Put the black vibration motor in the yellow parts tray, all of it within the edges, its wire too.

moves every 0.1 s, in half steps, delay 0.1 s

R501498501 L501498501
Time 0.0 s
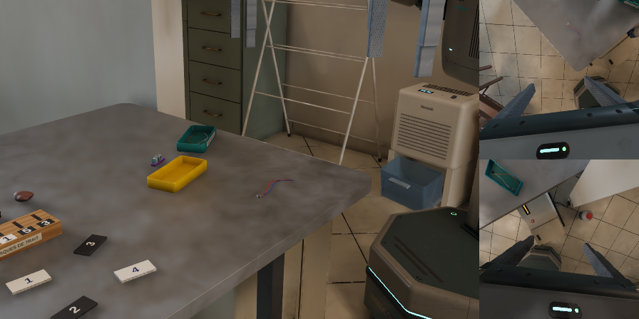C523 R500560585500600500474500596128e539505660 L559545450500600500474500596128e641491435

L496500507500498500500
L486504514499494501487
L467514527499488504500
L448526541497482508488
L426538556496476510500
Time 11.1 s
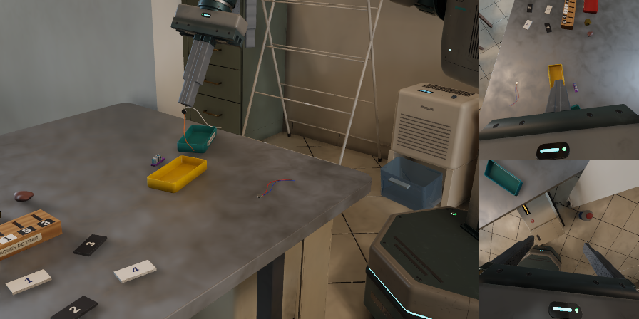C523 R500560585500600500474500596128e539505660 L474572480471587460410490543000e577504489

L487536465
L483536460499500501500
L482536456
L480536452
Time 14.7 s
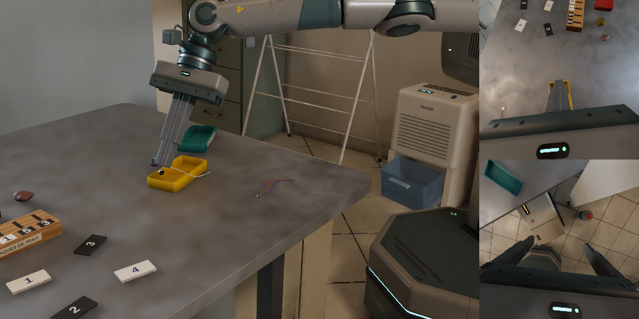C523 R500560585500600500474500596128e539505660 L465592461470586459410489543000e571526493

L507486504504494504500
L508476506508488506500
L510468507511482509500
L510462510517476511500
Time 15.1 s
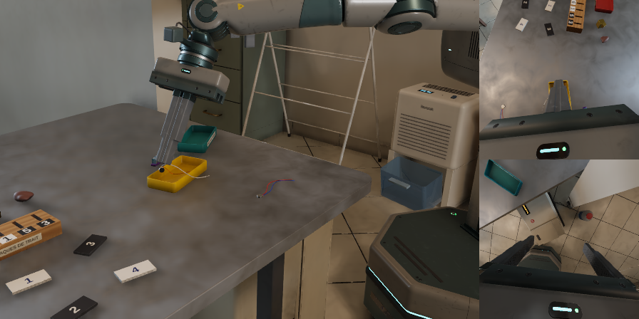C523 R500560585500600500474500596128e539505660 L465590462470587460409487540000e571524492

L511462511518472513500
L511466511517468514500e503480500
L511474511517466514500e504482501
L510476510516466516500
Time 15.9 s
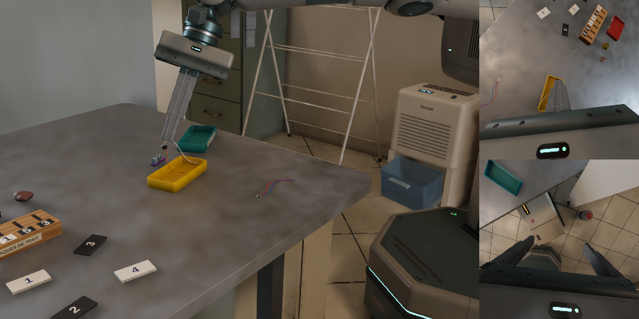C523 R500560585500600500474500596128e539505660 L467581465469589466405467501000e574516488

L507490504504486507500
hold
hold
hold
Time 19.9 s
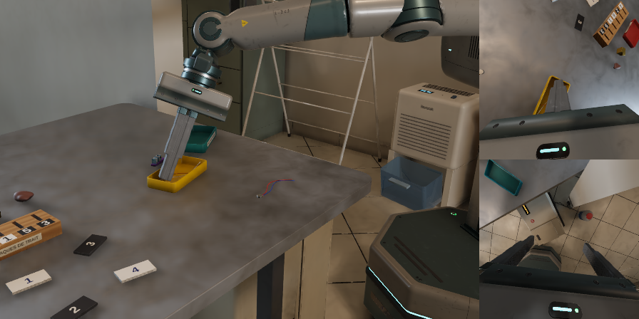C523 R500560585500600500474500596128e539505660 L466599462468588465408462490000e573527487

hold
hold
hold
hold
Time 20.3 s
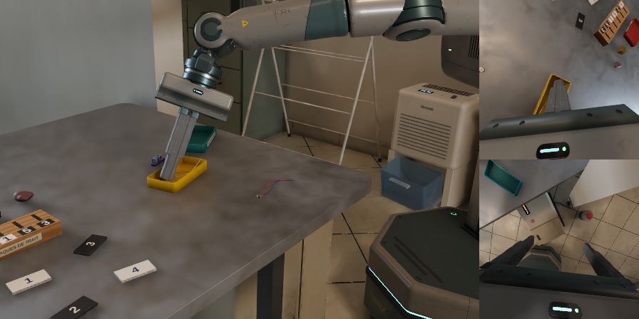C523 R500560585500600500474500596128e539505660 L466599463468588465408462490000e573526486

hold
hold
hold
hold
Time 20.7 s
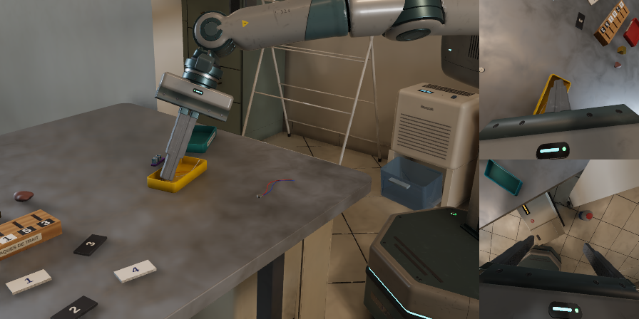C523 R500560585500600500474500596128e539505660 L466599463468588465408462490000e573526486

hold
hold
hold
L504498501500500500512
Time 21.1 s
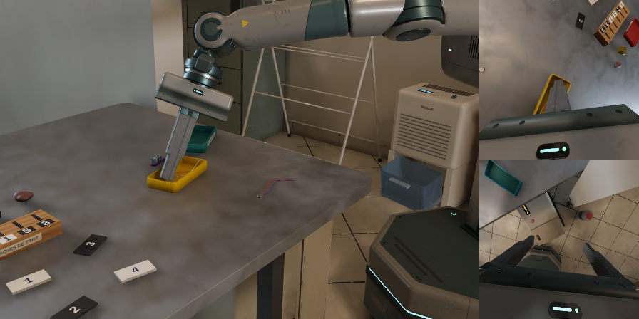C523 R500560585500600500474500596128e539505660 L466599463468588465408462490000e573527486

hold
hold
hold
hold
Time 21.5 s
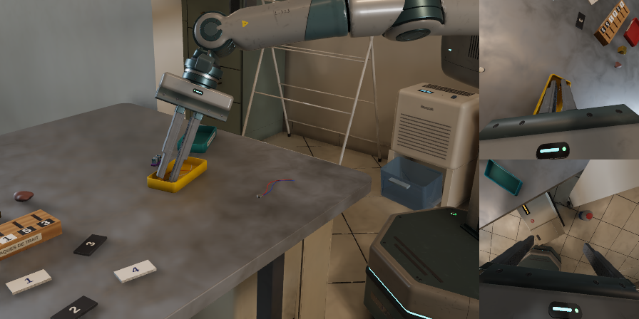C523 R500560585500600500474500596128e539505660 L466599463468588465408462490012e573527486

hold
hold
hold
hold
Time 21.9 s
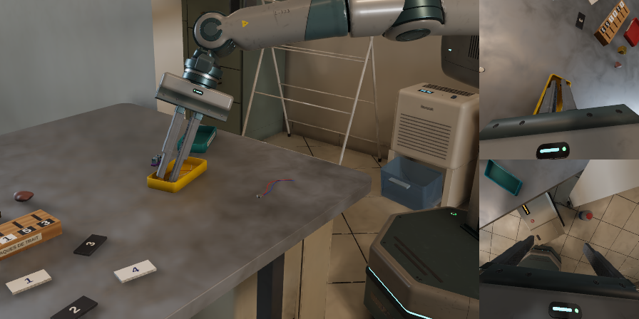C523 R500560585500600500474500596128e539505660 L466599463468588465408462490012e573527486

L503492500
L503484500e494500514
L504470501e496488513
L507458501500500500510
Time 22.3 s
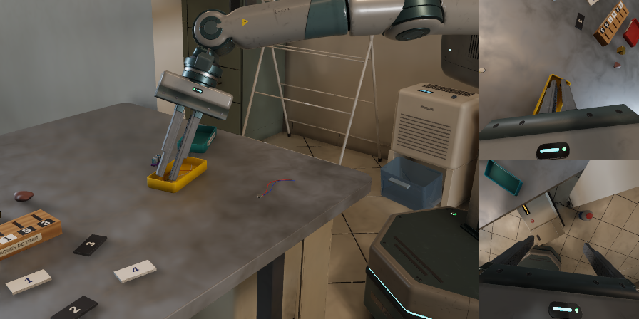C523 R500560585500600500474500596128e539505660 L466598463468588465408462490012e573526487

L514442500
L524430499500500500528
L537416494
L548406492500498500515
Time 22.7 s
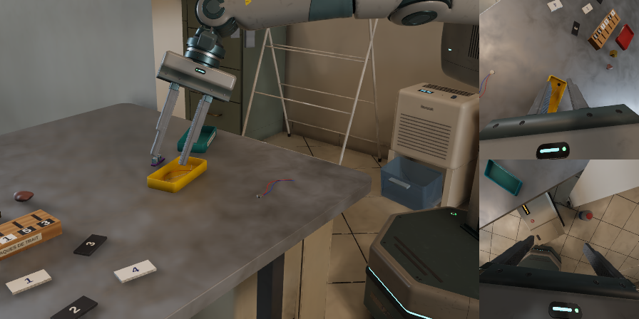C523 R500561585500600500474500596128e539505660 L468588463468588465408462490040e575519485

L552406493e541428459
L551416494500500500505e534436466
L540436497e527452479
L527456496501500499500
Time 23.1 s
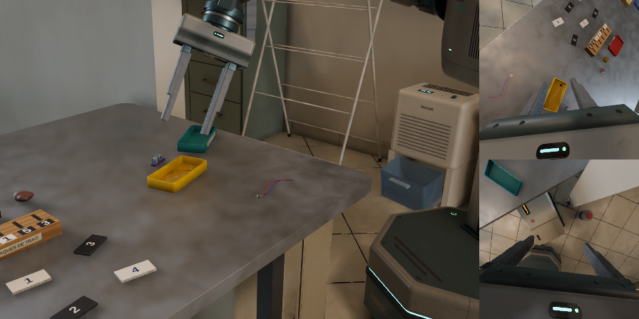C523 R500560585500600500474500596128e539505660 L477572461467588465408461490060e584503475

L516476499
hold
hold
hold
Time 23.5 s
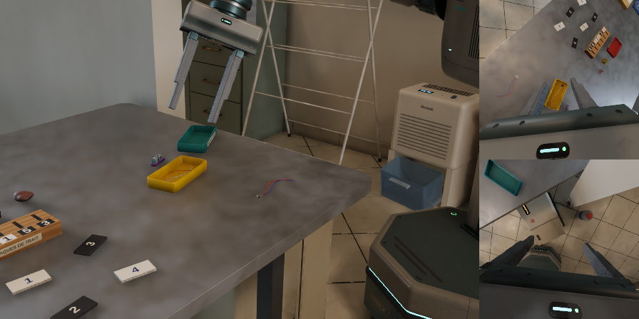C523 R500560585500600500474500596128e539505660 L479569461468588465408462489060e585501474

hold
hold
L500498500
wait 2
L501498501
hold
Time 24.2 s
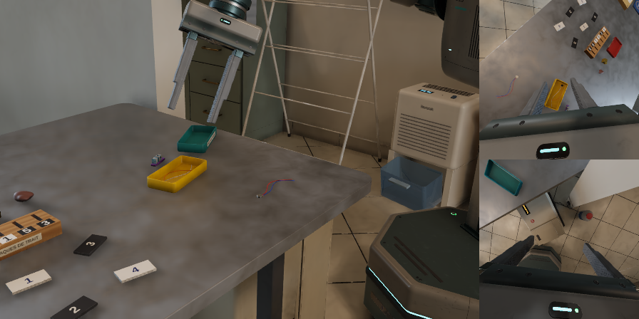C523 R500560585500600500474500596128e539505660 L478569461468588465408462489060e585502474

hold
hold
hold
hold
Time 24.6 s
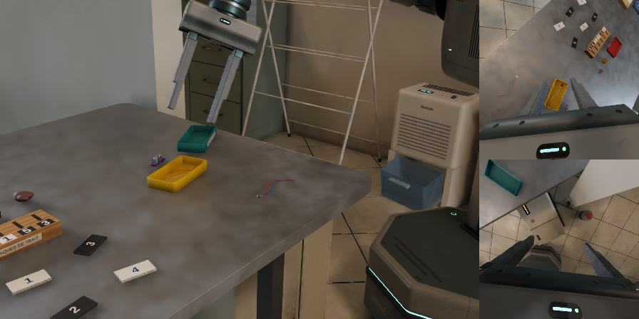C523 R500560585500600500474500596128e539505660 L478569461468588465408462489060e585502474

hold
hold
hold
hold
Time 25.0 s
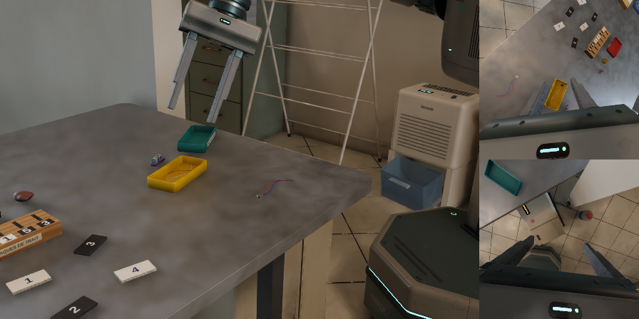C523 R500560585500600500474500596128e539505660 L478569461468588465408462489060e585502474

done
